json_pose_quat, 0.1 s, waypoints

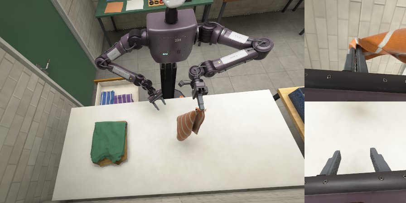R 358 -97 964, 59 46 -66, 62 -79 0, 61. L 557 105 1336, 100 1 -7, -7 0 -100, 2. Base. Camera 845 -97 2014, -45 -6 -89, 3 100 -9
{"right": {"position": [0.358, -0.097, 0.964], "rotation": [0.135, -0.862, -0.299, -0.387], "gripper": 0.061}, "left": {"position": [0.557, 0.105, 1.336], "rotation": [0.483, -0.520, 0.515, -0.482], "gripper": 0.002}, "base": [0.000, 0.000, 0.000]}

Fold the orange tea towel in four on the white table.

{"right": {"position": [0.358, -0.095, 0.964], "rotation": [0.131, -0.864, -0.297, -0.385]}, "left": {"position": [0.556, 0.106, 1.336], "rotation": [0.483, -0.519, 0.515, -0.482], "gripper": 0.000}, "base": [0.001, -0.013, 0.000]}
